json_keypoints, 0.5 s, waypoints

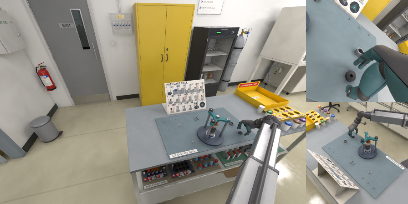R 712 -485 46, 0 0 -100, 99 14 0, 52, tips 15 14 122, 24 81 123, 6 81 123, -9 31 78, -18 32 70. Base. Camera 42 174 757, 82 5 -57, 5 -100 0
{"arm": {"points": [711.7, -485.0, 165.8, 676.3, -490.0, 45.7, 747.9, -480.1, 45.8], "thumb": [15.0, 13.8, 122.0], "index": [23.9, 81.3, 123.3], "middle": [6.1, 80.9, 122.7], "ring": [-8.6, 31.3, 78.3], "little": [-18.1, 32.2, 70.0]}, "base": [0.0, 0.0, 0.000]}

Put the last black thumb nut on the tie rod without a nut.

{"arm": {"points": [717.8, -484.9, 145.8, 687.4, -488.9, 25.7, 748.7, -480.5, 25.8], "thumb": [15.0, 18.8, 122.0], "index": [23.9, 79.3, 123.3], "middle": [6.1, 72.7, 122.7], "ring": [-8.3, 30.7, 77.7], "little": [-17.9, 32.4, 70.0]}, "base": [-0.1, 0.3, 0.000]}
